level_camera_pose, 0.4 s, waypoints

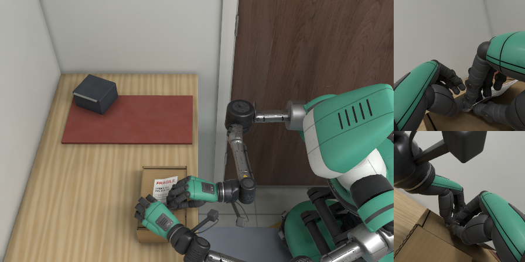R -69 1105 697, -81 58 -6, -58 -81 -4, 0, tips 15 40 124, 21 52 126, 5 51 125, -13 49 122, -28 49 109. L -128 1108 705, -36 62 70, 67 70 -27, 11, tips 15 -34 124, 21 -61 125, 4 -60 126, -13 -61 122, -28 -63 109. Base. Camera 2024, 0 75 67, 100 0 0
R483776424419558494442419496000t500500500i500500500m500500500r500500500l500500500 L468777426464562570567570473011t500500500i500500500m500500500r500500500l500500500 B500500500

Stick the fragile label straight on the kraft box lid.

R482776425419558494442419496000t503511496i500494497m499499499r501498499 L468778426464562570567569473023t497512503
